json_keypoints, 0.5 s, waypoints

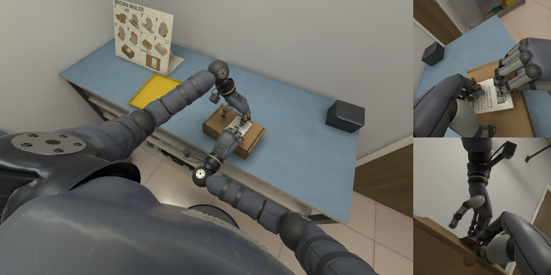R 468 84 895, 85 -17 -50, 49 -10 87, 0, tips 16 41 124, 23 51 126, 5 52 124, -12 48 122, -28 49 109. L 521 105 897, -10 8 -99, -15 98 9, 60, tips 15 -9 124, 21 -84 125, 4 -84 125, -12 -85 122, -27 -87 109. Base. Head 26 60. Camera 110 29 1452, 45 22 -87, 44 -90 0
{"right": {"points": [366.0, 104.9, 954.0, 463.3, 85.2, 885.9, 473.0, 83.2, 903.2], "thumb": [16.0, 40.7, 124.3], "index": [22.6, 51.2, 125.6], "middle": [5.1, 51.9, 123.7], "ring": [-12.3, 47.7, 121.7], "little": [-27.6, 49.2, 109.4]}, "left": {"points": [532.6, 96.1, 1016.5, 515.0, 144.2, 900.9, 527.1, 66.0, 893.8], "thumb": [14.7, -9.5, 124.2], "index": [21.0, -84.0, 125.5], "middle": [3.9, -84.1, 125.4], "ring": [-12.4, -84.5, 121.5], "little": [-27.1, -87.1, 108.7]}, "base": [0.0, 0.0, 0.000], "head": [0.455, 1.047]}

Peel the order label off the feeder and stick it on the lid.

{"right": {"points": [365.8, 103.8, 954.3, 462.9, 85.0, 885.7, 472.7, 83.1, 903.0], "thumb": [18.0, 55.8, 118.8], "index": [20.4, 40.5, 121.1], "middle": [4.1, 46.4, 121.4], "ring": [-11.9, 45.4, 120.5], "little": [-27.7, 50.0, 109.4]}, "left": {"points": [531.2, 94.0, 999.4, 513.6, 141.8, 883.7, 525.5, 63.3, 876.9], "index": [21.0, -84.2, 125.5], "middle": [3.9, -84.2, 125.4], "ring": [-12.3, -84.7, 121.5], "little": [-27.1, -86.4, 109.1]}, "base": [0.0, 0.0, 0.001]}
